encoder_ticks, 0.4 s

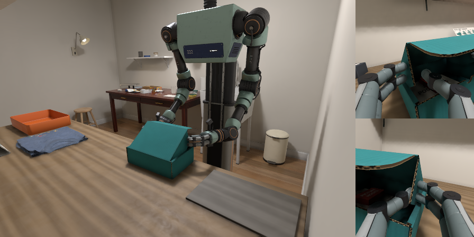R joints -23 -6 79 145 -43 -77, 439 -116 898, 94 34 9, 32 -93 18, 0, tips 0 -7 145, 12 12 148, -12 7 147. L joints -27 -7 83 140 -44 -74, 416 100 905, 92 -39 9, -37 -91 -19, 25, tips 0 20 146, 12 -22 146, -12 -21 147. Torso joints 832. Base. Camera 1030 514 1230, -76 -58 -29, -60 80 -2
1786,1980,2951,3701,1561,1167,0,0,-7,145,12,12,148,-12,7,147,1745,1973,2994,3641,1548,1208,25,0,20,146,12,-22,146,-12,-21,147,832,0,0,2048

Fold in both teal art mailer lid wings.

1787,1980,2949,3698,1562,1169,0,0,4,139,12,0,144,-12,-2,143,1740,2145,3027,3532,1427,1434,25,0,23,145,12,-21,146,-12,-22,147,832,0,0,2048
